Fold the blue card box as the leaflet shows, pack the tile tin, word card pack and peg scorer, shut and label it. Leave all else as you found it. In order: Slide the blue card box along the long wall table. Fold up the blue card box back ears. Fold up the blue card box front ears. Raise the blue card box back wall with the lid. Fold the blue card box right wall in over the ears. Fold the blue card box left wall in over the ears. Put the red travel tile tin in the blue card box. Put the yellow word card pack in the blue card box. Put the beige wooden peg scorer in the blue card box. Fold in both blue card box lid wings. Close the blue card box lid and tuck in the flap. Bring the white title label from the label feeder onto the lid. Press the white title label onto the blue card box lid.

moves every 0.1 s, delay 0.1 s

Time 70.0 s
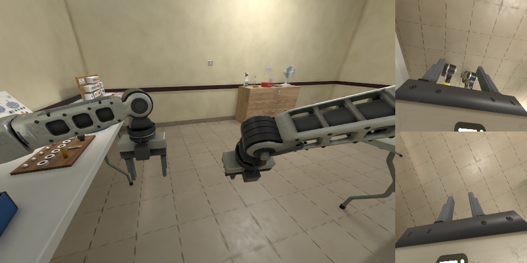C525 R534578336507586551599489505034e595507289 L467576333500600500598500519076e408533295

B466500489
B473500492
B481500494
B489500496
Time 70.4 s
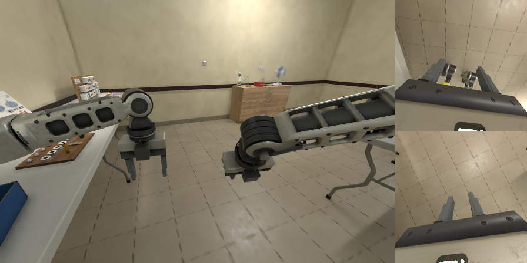C525 R534578336507586551599489505034e595507288 L467576333500600500598500519076e408533294

hold
B498500502
B497500504
B494500505
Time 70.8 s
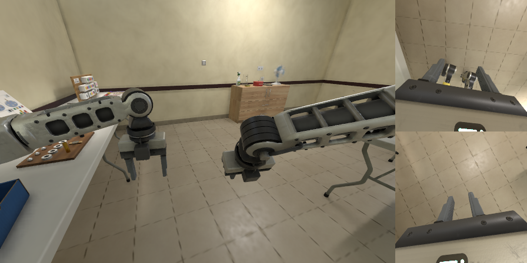C525 R534578336507586550599489505034e595507286 L467576333500600500598500519076e408533293

B492500506
B491500508
B490500509
B490500509
